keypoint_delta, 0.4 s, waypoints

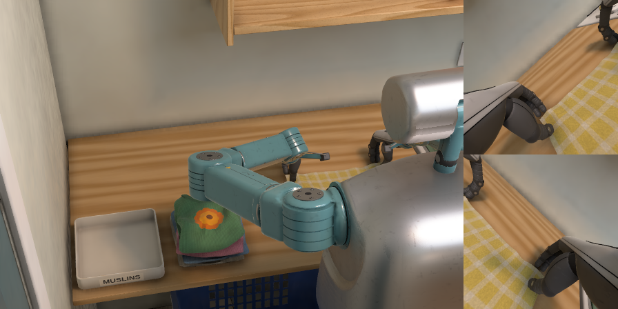R 417 1214 1426, -8 100 -1, -31 -2 95, 26, tips 15 26 124, 21 67 125, 4 67 125. L 171 1214 1375, 8 100 2, 10 1 -100, 26, tips 16 -26 124, 21 -68 125, 4 -67 125. Base. Camera 1234, 1 64 77, 100 -1 0

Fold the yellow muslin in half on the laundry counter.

R494499518500502518505498510t500499500i500499500m500500500 L499499518494503509491498518t500500500i500500500m500500500
